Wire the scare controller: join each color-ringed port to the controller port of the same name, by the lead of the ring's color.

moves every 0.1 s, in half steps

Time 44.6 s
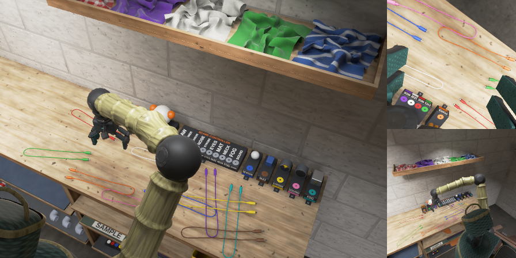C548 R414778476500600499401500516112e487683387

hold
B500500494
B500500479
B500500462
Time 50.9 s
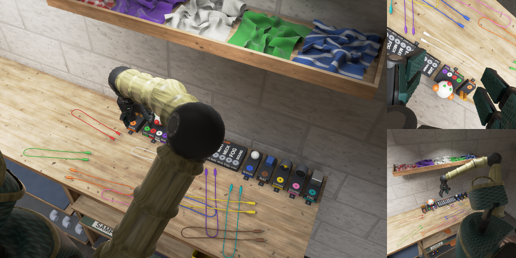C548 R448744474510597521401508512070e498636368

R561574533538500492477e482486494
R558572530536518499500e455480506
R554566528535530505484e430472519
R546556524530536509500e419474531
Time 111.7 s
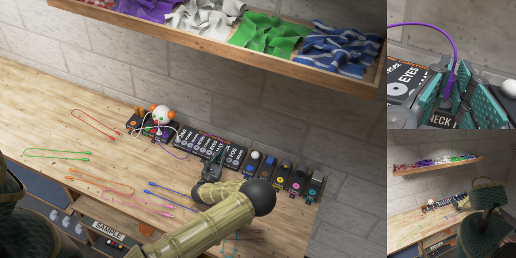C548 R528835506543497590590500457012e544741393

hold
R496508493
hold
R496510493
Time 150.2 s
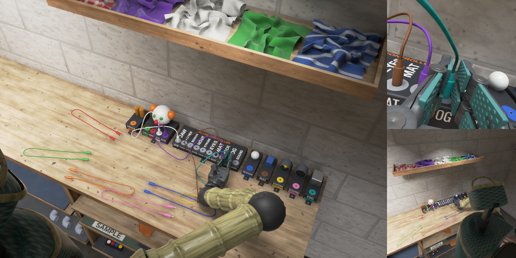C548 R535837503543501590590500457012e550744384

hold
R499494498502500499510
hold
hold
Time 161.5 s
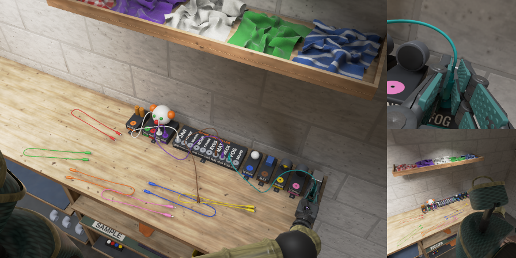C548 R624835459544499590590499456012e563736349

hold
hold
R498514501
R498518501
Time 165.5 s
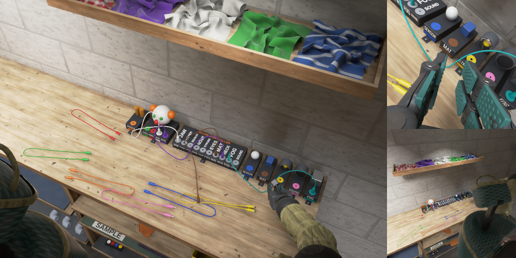C548 R573815446499568574599492510025e556689321

R382494514480478491500e455418599
R387498513481480490500e467444576
R391504512483482488500e482474551
R395512511483484488500e502506524
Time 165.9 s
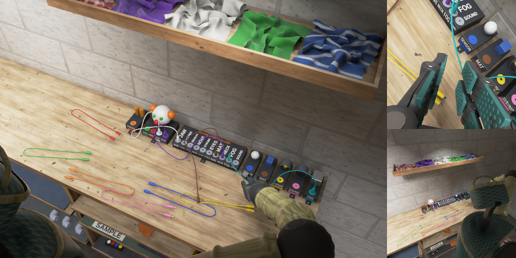C548 R548813449496578563596485525025e552681329

R403518508483488488500e508520519
R408518508481490490500e502510534
R410520510480494491500e493498558
R401516515478500492500
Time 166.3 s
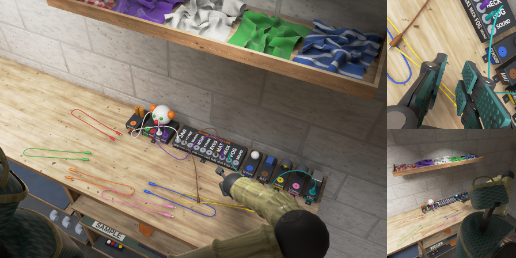C548 R525818451500587548593482533025e552684341

R393514518475504492500
R390518518469510494500
R395526517465516498500
R413534514461522503500
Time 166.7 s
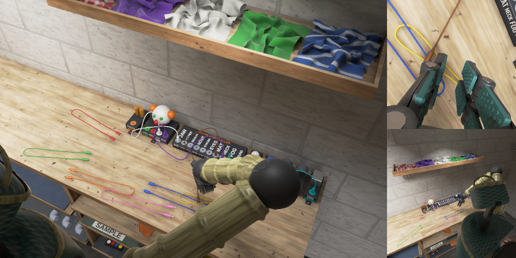C548 R506823454506596528595486528025e540676365

R438536510461526509500e455506599
R466534502466526512500e487532560
R491532495475522513500
R497522497482514510500
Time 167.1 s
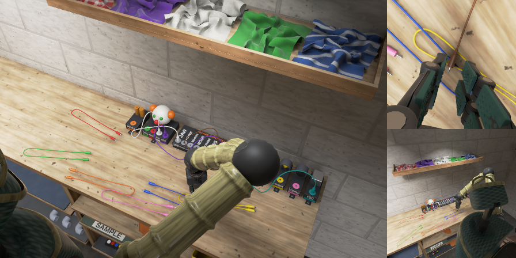C548 R499830454501600504599498512025e534680382

R491508502489508506500
hold
R493498501
R500498500500500500500
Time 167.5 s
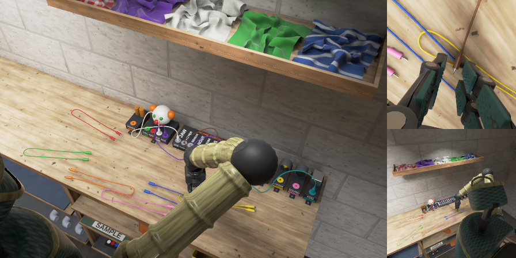C548 R497830455500600500599500510025e535683383

R506502498
R504504499
R501510504
R500520510499502498500
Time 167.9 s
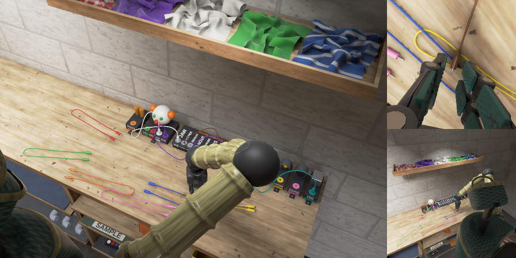C548 R498832455500600500600500510025e535684384

R508540516
R515558521500502500500
R514564517
R506558511502502499500
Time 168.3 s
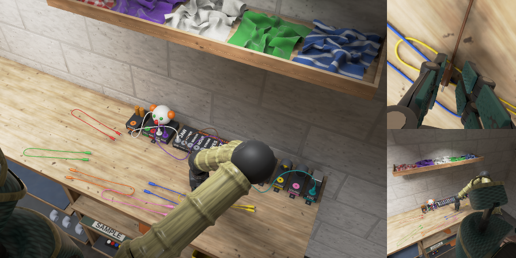C548 R501844459500600499600501508025e535692391

R501542504
R498526501
hold
R500504500500500500475
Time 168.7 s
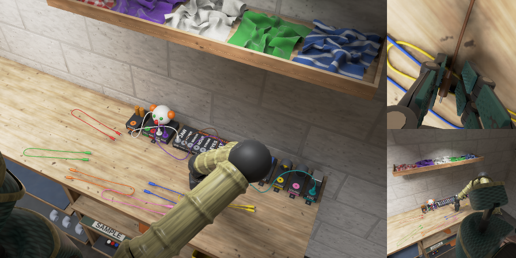C548 R501849459500600500600500508025e534696394

hold
R500504500
hold
hold
hold
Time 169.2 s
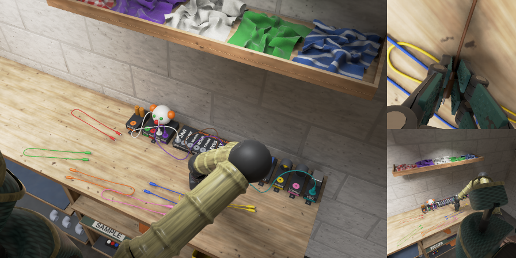C548 R500849460500600500600500508012e534696394

R500492500
R502476499
R503448500505506496500
R504424502509512492500e479430478
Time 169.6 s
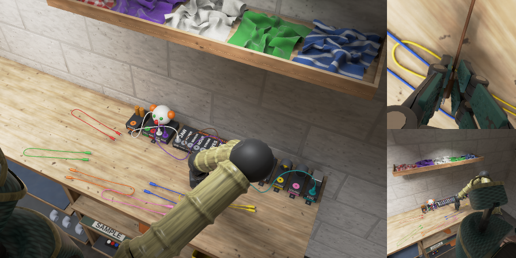C548 R501842460502600502600498505012e534692392

R514406504517522483500e457400479
R528400506525530477500e439386480
R545406507529532476500e438394478
R560416510532530473500e454418473
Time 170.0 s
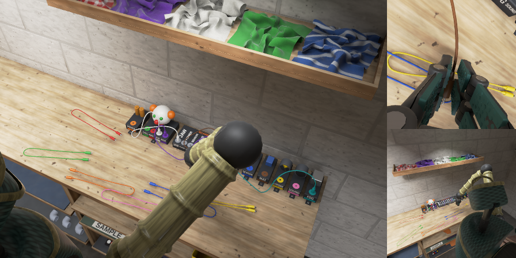C548 R509821461520596519597483481012e523669386

R574430514536528475500e491456458
R584440517541524477500e534492441
R589452517543520477500e569528427
R592462517546518477500e590558420
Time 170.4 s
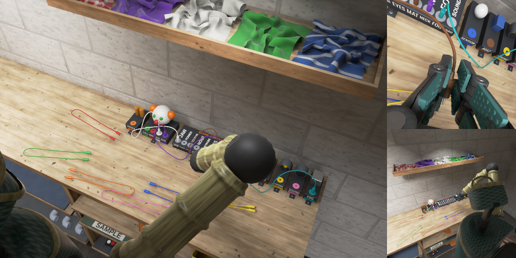C548 R527809465541581542588477459012e528665374

R595470520550514479500e597580417
R597476523552510481500
R597486523552506481500
R601494525552504481500
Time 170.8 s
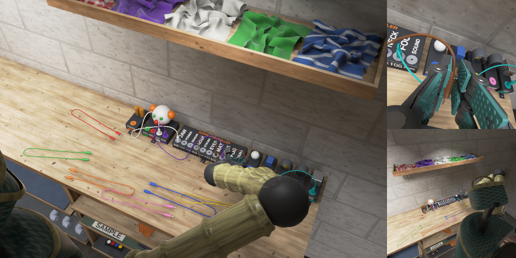C548 R548804470553555564582484446012e548684357

R601504528553498482500
R598514531551492484500e558630447
R591526531547488485500e538610474
R579534533545484486500e526598494
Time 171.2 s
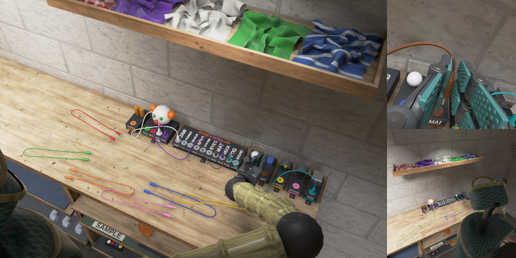C548 R568807478553522582584495447012e560709347

R560548531539482488500e517594514
R543562527531482490500e506584536
R526572522523484494500
R512578511
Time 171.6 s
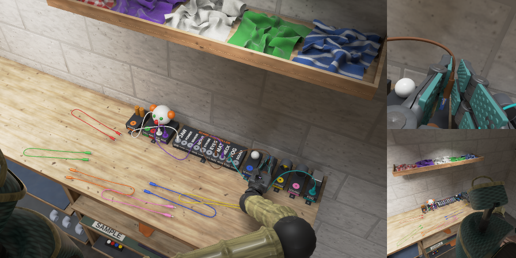C548 R577821484543501590590501457012e561726354

R502568499503498497500
R497544490
R495522488
R496508493
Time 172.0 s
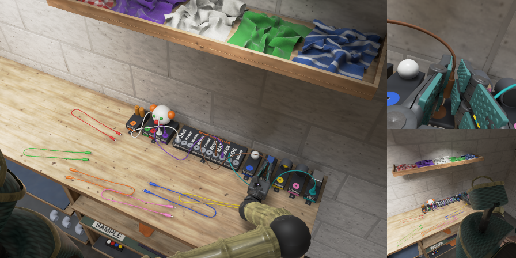C548 R576830483543500590590500457012e561733358

hold
hold
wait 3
R496496501
R494494502
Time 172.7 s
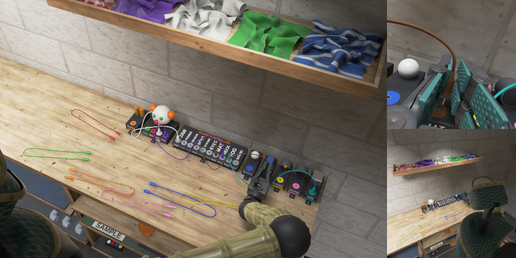C548 R576830483543500590590500457012e561733358

hold
hold
hold
R498506504
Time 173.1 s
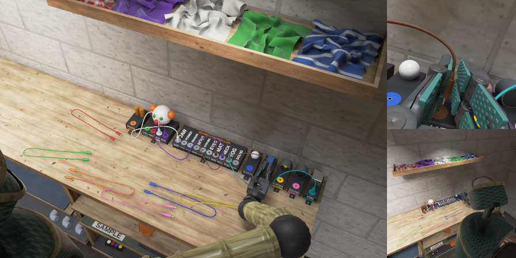C548 R575829483543500590590500457012e561733358

R498512507
R498520507
R498522504
R498520501
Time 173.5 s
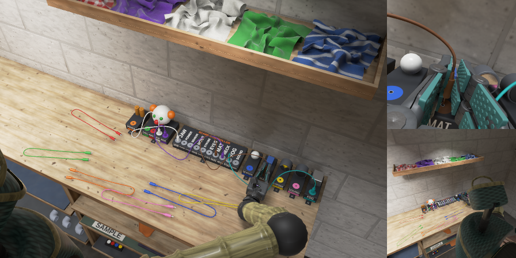C548 R575834484543500590590500457012e560736362

R500514500
R500512500
hold
hold
R499506498
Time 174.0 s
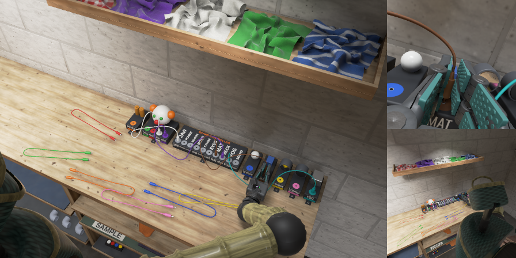C548 R575834484543499590590500457012e560737362

R496506495
R496506493
R495504491
hold
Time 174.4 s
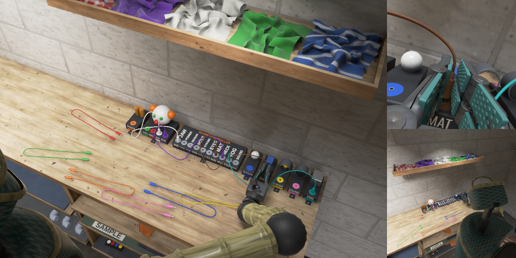C548 R575834484543499590590500457012e560737362

R494504492
hold
R494504492497500503500
hold
R495510491
R495516491
R494520492
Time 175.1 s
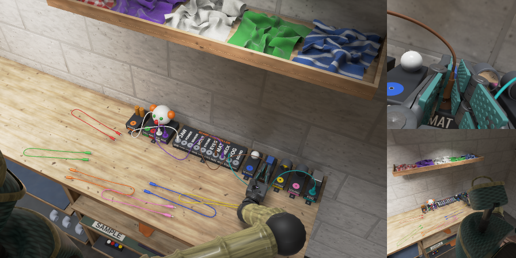C548 R575835484543497590590500457012e560738363

R495526494
R496532493
R496536493
R496538493
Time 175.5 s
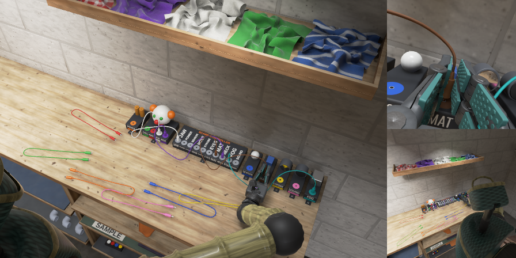C548 R575835483543495590590500457012e559739364

hold
hold
hold
hold
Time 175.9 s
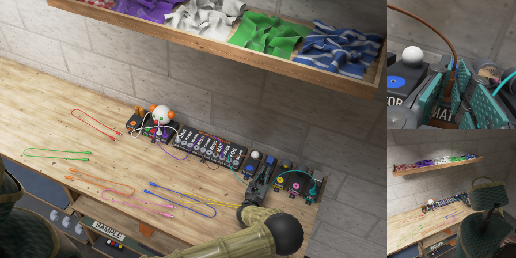C548 R575837483543497590590500457012e559740364

hold
R497514497
R497506497
R497500497
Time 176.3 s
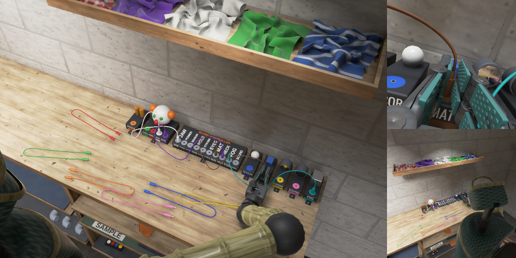C548 R575837483543498590590500457012e559739363

R497496497
R497494497
hold
hold
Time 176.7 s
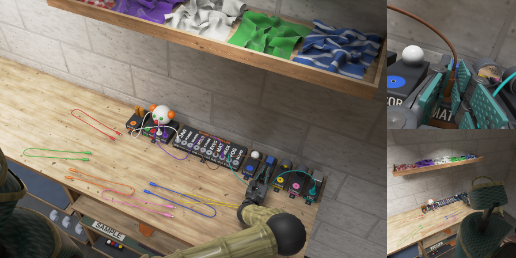C548 R575837483543500590590500457012e560738363

R496494498500500500510
hold
hold
R499500498
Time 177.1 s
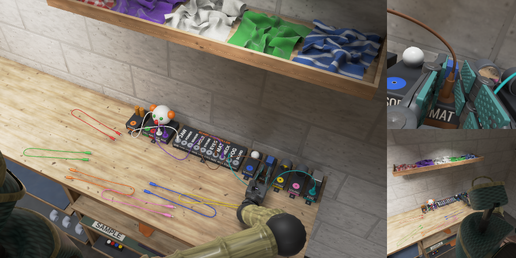C548 R575836483543499590590500457022e560738362

R498500494
R493498485
R483492470498500501500
R472482453495498507500
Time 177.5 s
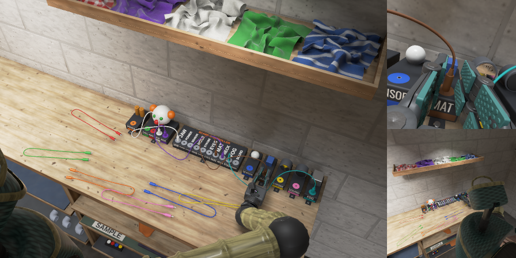C548 R571835476543502590590502457022e562735356

R463468452490498516500e521472415
R454452460482500528500e524482379
R439442473475500536500e521482371
R421444482473502540500
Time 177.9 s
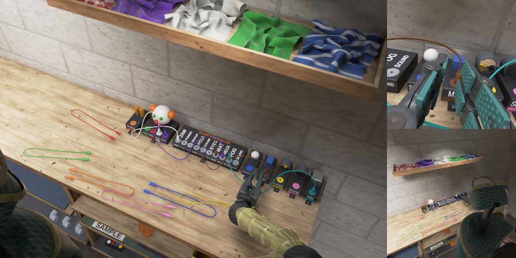C548 R561825470541524588588515455022e565732336

R406452492473506540500
R396464500473510540500
R394470504475514539500
R394476504474518537500e478426565
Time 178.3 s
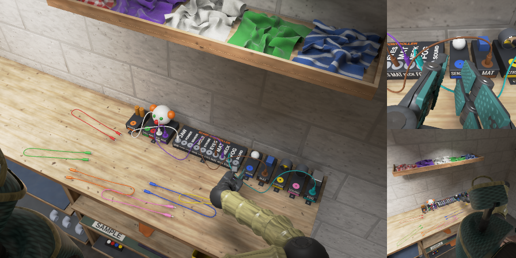C548 R539818469537551578577530444022e564720336

R396482506475520536503e471424578
R397488507477524538500
R394492510477526538500
R392492511477526538500
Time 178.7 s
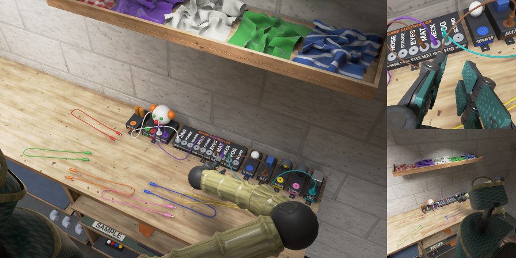C548 R514815470531575558553537424025e555703357

R391494512477528538500
R392498514478528536500
R393502515478528533500
R393506515478530533500
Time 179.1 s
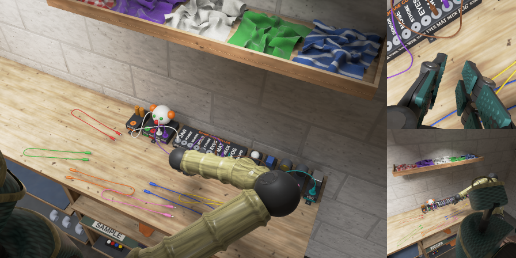C548 R494815473522588542529535411025e549698371

R393508515478530533500
R393510515480530532500
R395512517480530529500
R395518517480530527500
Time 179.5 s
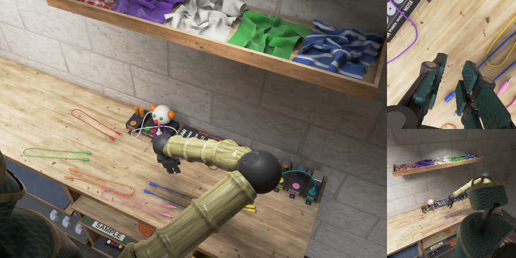C548 R471818476509597524501524403025e540698387

R397524517479532522500
R400530517480534519500
R409536515480532514500
R429542512482530510500
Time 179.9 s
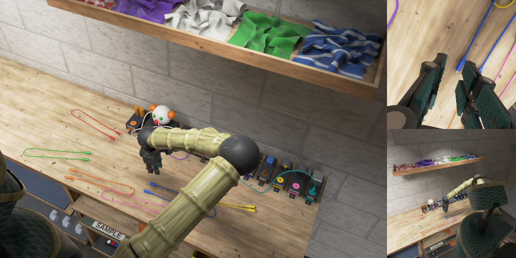C548 R451825479501600507475507403025e528703405

R454540507484526506500
R477530503490518503500
R490516500496510501500
R497506500
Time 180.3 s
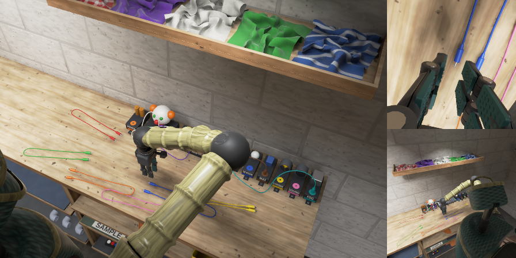C548 R446831479500600500463500407025e523708412

R498500501500502500500
hold
R500500500
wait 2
R500500500
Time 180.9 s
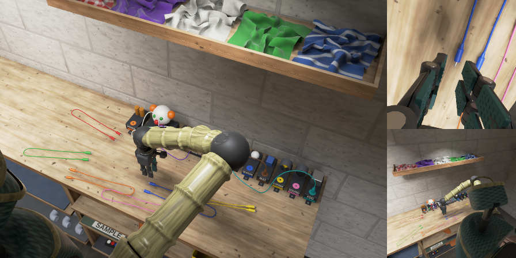C548 R446831480500600500463500407025e523708412

hold
hold
R505508493
R511520488
R520540481
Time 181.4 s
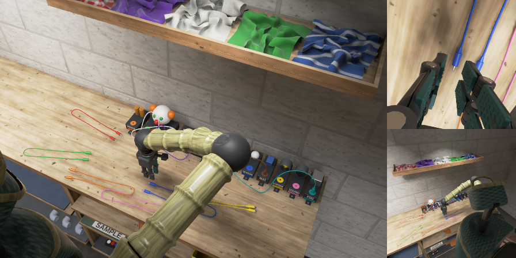C548 R448834478500600500463500407025e523709412

R526556476
R525564477
R516562484
R508550491
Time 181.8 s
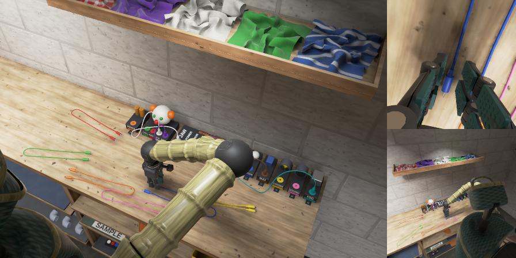C548 R453848474500600500463500407025e526716412

R500530497
R499514498
hold
R500504500500500500476
